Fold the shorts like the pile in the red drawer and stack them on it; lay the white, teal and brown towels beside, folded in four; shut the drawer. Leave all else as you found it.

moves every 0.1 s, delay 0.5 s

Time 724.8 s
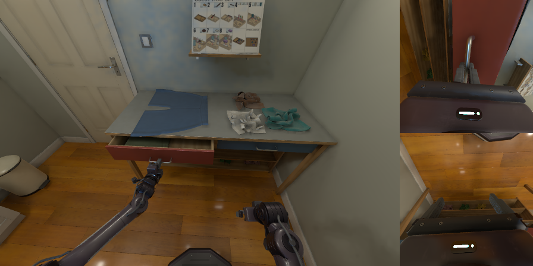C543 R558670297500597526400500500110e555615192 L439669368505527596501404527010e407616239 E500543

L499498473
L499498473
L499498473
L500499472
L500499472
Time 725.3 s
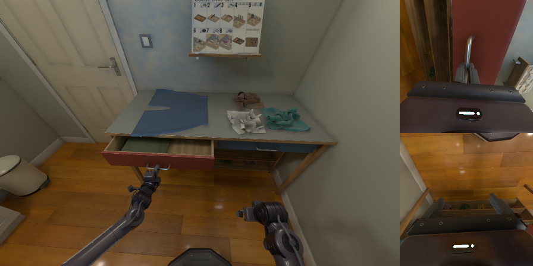C543 R558670297500597526400500500110e555615192 L438669357505527596501404527010e403614231 E500543

L500499473
L500499475
L500499478
L500499480
L500499481
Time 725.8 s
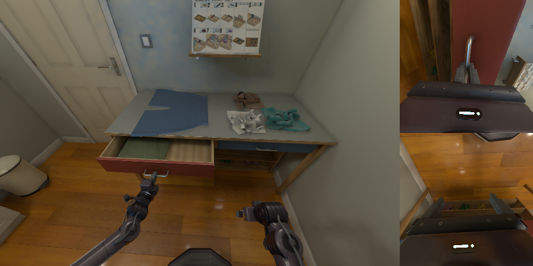C543 R558670297500597526400500500110e555615192 L438669346505526596501404526010e400612224 E500543

L500499483
hold
hold
hold
L501499491
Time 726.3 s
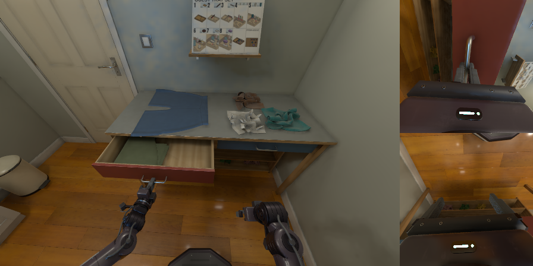C543 R558670297500597526400500500110e555615192 L437669338505526596501404526010e398609219 E500543

L501499489
L501499487
L501499486
L501499485
L501499485
L501499486
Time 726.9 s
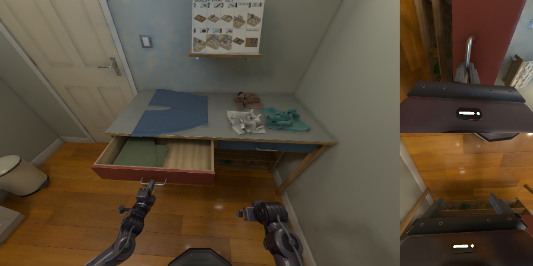C543 R558670297500597526400500500110e555615192 L437669335505526596501404526010e397608218 E500543

L501499486
L501499486
L501499486
L501499486
L501499486
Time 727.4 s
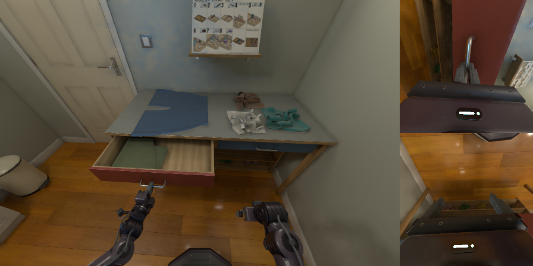C543 R558670297500597526400500500110e555615192 L437669332505526596502404526010e396607216 E500543

L501499486
L501499485
L501499485
L501499486
L501499486
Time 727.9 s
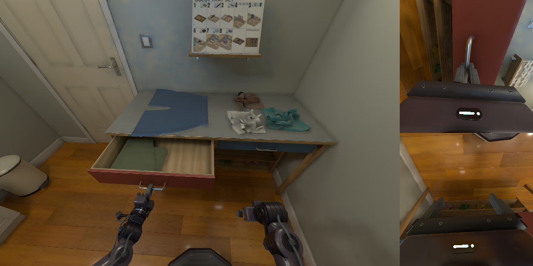C543 R558670297500597526400500500110e555615192 L437669329505526596502403526010e396606214 E500543

L501499486
L501499486
L501499486
L501499485
L501499485
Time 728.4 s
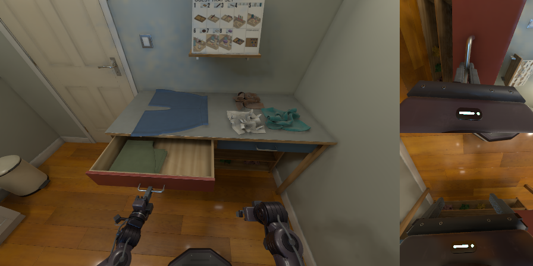C543 R558670297500597526400500500110e555615192 L436669326505526596502403526010e395605213 E500543

L501499486
L501499486
L501499486
L501499485
L501499485
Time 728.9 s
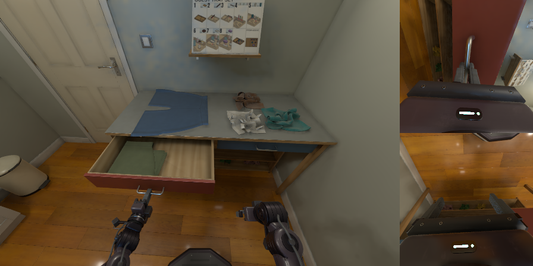C543 R558670297500597526400500500110e555615192 L436669323505526596502403526010e395604211 E500543

L501499486
L501499486
L501499486
L501499485
L501499485
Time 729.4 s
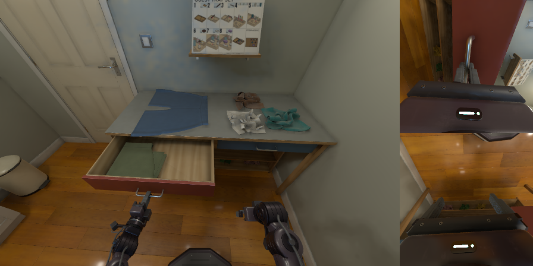C543 R558670298500597526400500500110e555615192 L436669320505526596502403526010e394603210 E500543

L501499486
L501499486
L501499486
L501499485
L501499485
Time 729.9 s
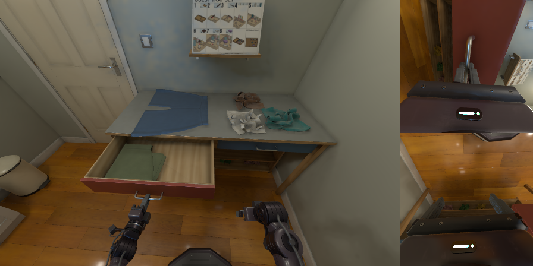C543 R558670298500597526400500500110e555615192 L436669317505526596502403526010e394602208 E500543

L501499486
L501499486
L501499485
L501499485
L502499486
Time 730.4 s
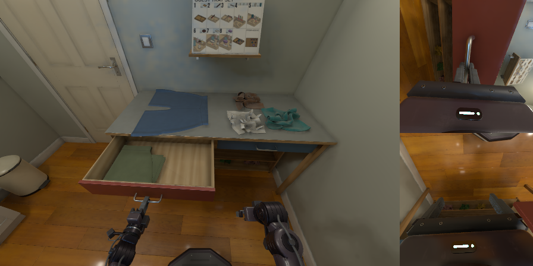C543 R558670298500597526400500500110e555615193 L436669314505526596502403526010e393600207 E500543

L502499486
L502499485
L501499485
L502499485
L502499485
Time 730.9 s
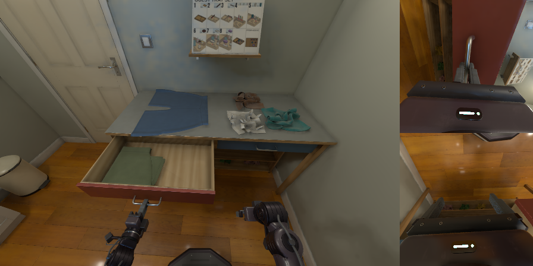C543 R558670298500597526400500500110e555615193 L436669310505526596502403526010e393599206 E500543

L502499485
L502499485
L502499485
L502499485
L502499485
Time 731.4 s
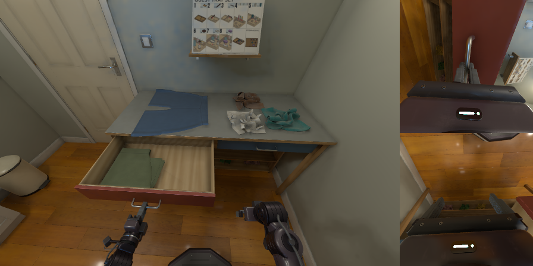C543 R558670298500597526400500500110e555615193 L436669307505526596502403526010e392598204 E500543

L502499486
L502499485
L502499485
L502499485
L502499485
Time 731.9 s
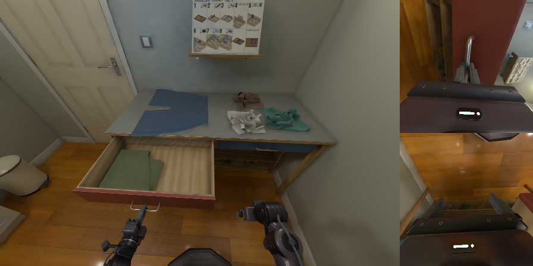C543 R558670298500597526400500500110e555615193 L435669304505526596502403526010e392597203 E500543

L502500484
L502500482
L501498498500500500500
L502499499
hold
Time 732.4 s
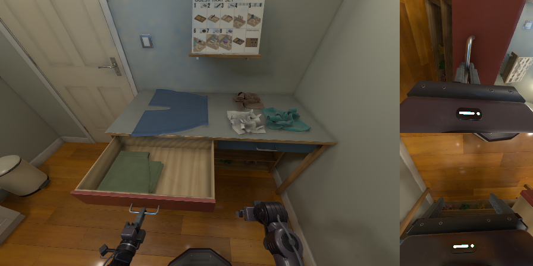C543 R558670298500597526400500500110e555615193 L435669301505526596502403526010e392596202 E500543

hold
L501499497
hold
L501499497500500501534
L502500498
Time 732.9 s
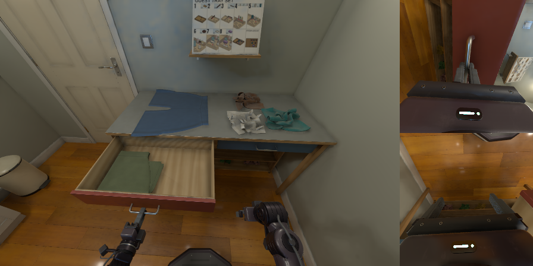C543 R558670298500597526400500500110e555615193 L435669302505526597501403526010e392597203 E500543

hold
hold
hold
hold
L500499498
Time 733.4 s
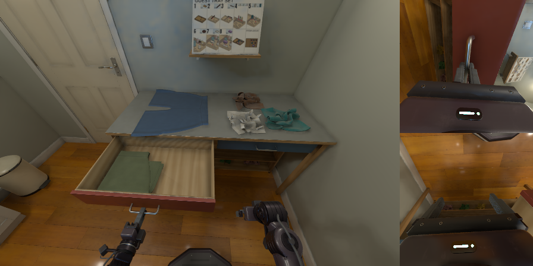C543 R558670298500597526400500500110e555615194 L435669302505526597501403526010e392596203 E500543

L500497490
L500495481
L499494475
L499494475
L500496484500500500500
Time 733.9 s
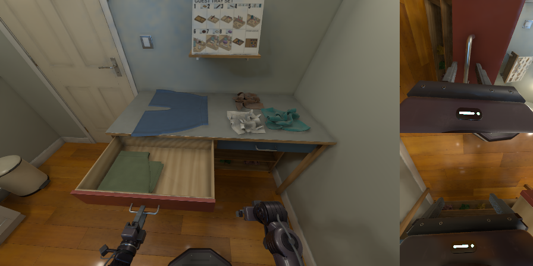C543 R558670298500597526400500500110e555615194 L436669302505526596502403526044e392597203 E500543

L500498494
hold
hold
hold
hold
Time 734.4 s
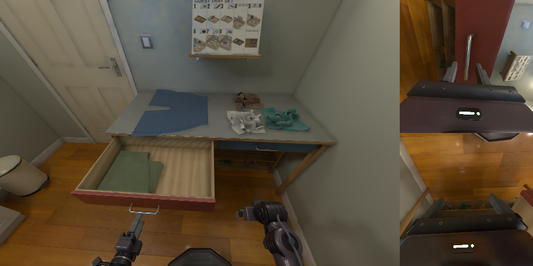C543 R558670298500597526400500500110e555615194 L435667292505526596502403526044e391592200 E500543

L501499500
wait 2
L501499500
R501496500e500497500 L501496500e500497500
R501489500e500490500 L501489500e500490500
R500482500e500483500 L501482499e499482500
R500476499e499480500 L500476499e498478501
R500475499e499480500 L500475499e498477500
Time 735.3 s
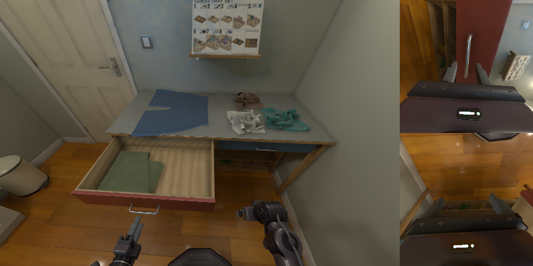C543 R558670298500597526400500500110e555615194 L435666291505526596502403526044e390591199 E500543

R501479499e500480500 L500478500e499479500
R500481500e500480500 L501480500e500480500
R501481500e500480500 L501480500e500481500
R501482499e500480500 L500482500e501482500
R501488499e501482500 L500488500e503486500
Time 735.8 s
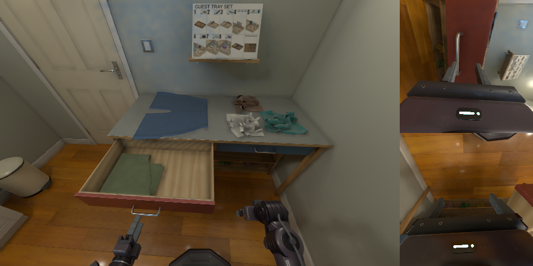C543 R558668298500597526400500500110e555617194 L435665291505526596502403526044e390592199 E500543

hold
R500500500
hold
L501499499
hold
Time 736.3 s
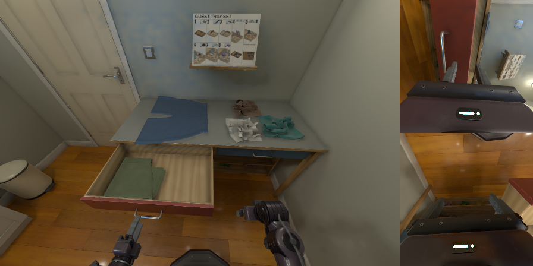C543 R558669298500597526400500500110e555617194 L435665291505526596502403526044e390592199 E500543

R500495503500498500495 L500496499
R498486512500492500500 L500490500499498500500
R497482516500490500500 L499487500
R498489510500494500500 L499492500499499500500
hold
R500498501500499500494e500500501 L501498500500499500500
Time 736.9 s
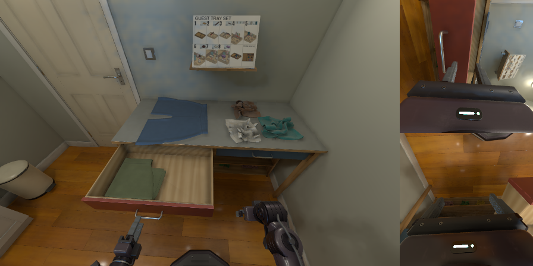C543 R558670298500597526400500500110e555615194 L435666291505526596502403526044e390591199 E500543

R499490509500494500500e496505511 L500492499500498500500
R496481518500489501494e489510524 L499485500499497500500
R495476522500486501500e489511530 L499483501498497500500
R495475522500486500495 L499483501498497500500
R496476522500486500500 L499483500499497500500
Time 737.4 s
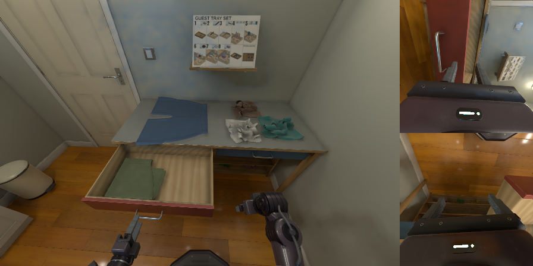C543 R557665303498597526401500489105e550618200 L435663291503528596501404528044e389589199 E500543

R496478521500486500496e501508534 L499483499499497500500
R495485521500486499500 L499488500
R495493520499485497496 L500495501500498500500
R494497519498485497500 L500497500
R494497519499485497496 L501497500500498500500
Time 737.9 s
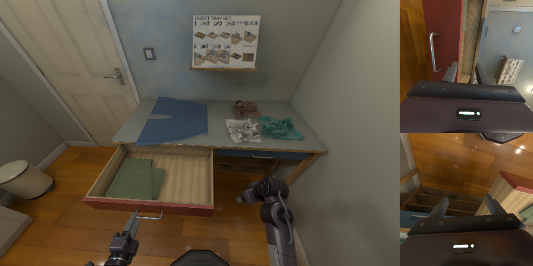C543 R555655313492597524405500469088e546623212 L434656291499530595500405530044e387586199 E500543

R494497519499485497500 L500497500
R494497519499485497496 L500497500500499500500
R494497520499485498500 L500498501499498500500
R495497519499485498496 L500498501
R495497519499485497500 L500497500500498500500
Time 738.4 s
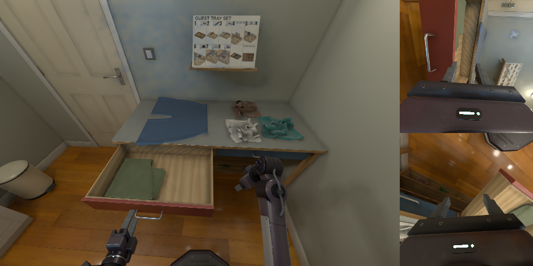C543 R551648324488597519418502443080e546626230 L433651291495531595498405531044e386584199 E500543

R494497520499485497496 L500497500
R494497520499485497500 L501497500500499500500
R494497519499485497496 L501497500500498500500
R495497519499485497500 L500498500
R495496519499485498496 L500498500499499500500
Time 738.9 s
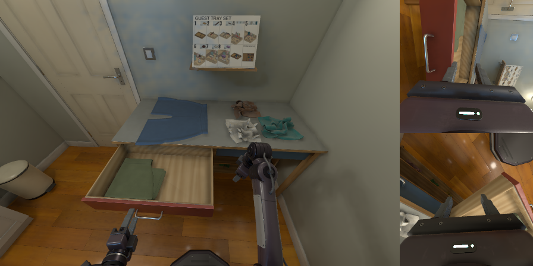C543 R547647336489598514438504422068e546625244 L433650292492533594497405532044e386584198 E500543

R495496519498485498500 L500497501499498500500
R495497520499485497496 L500497501500498500500
R495497520499485497500 L500497500500498500500
R495497519499485497496 L500497500
R495496520499486497500 L501497500500499500500
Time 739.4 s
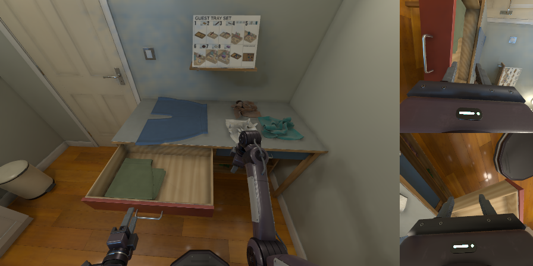C543 R544646347492599508464504407060e547622258 L433649292489533594496405532044e388585197 E500543

R495496520499486498496 L500497500500498500500
R494497520499485498500 L500498500
R495497518499486498500 L500498500500499500500
R498497510500491498500 L501498500500499500500
hold
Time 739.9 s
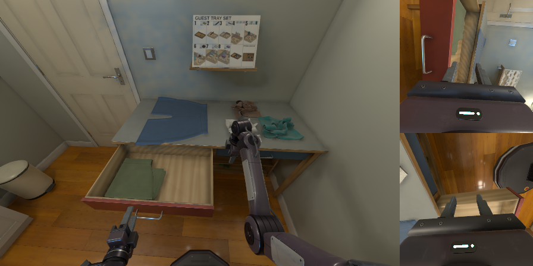C543 R541644358496600503493502400048e547616271 L432648293486534593495406533044e388586196 E500543

hold
R501499499
hold
hold
B504504498
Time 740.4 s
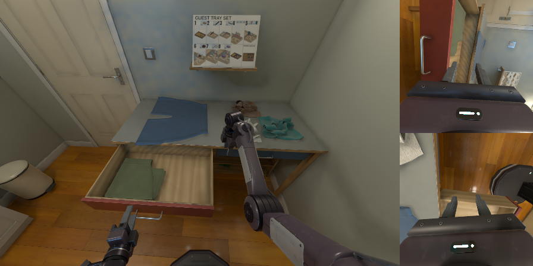C543 R538643368500600500518500402044e548608281 L432647293484534593494406534044e389587195 E500543

B511512494
B519521490
B526529487
B531535485
B536540483
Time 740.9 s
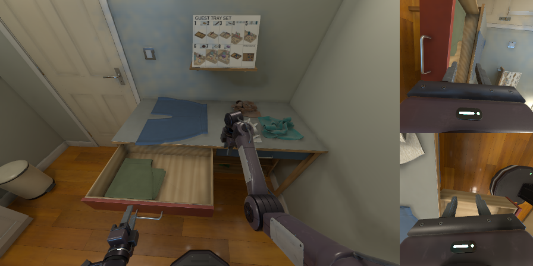C543 R538643368500600500518500402044e548608282 L432647294483534593494406533044e390587195 E500543

B540544480
B542546479
R500500499 B543547479
B543546479
B541544479
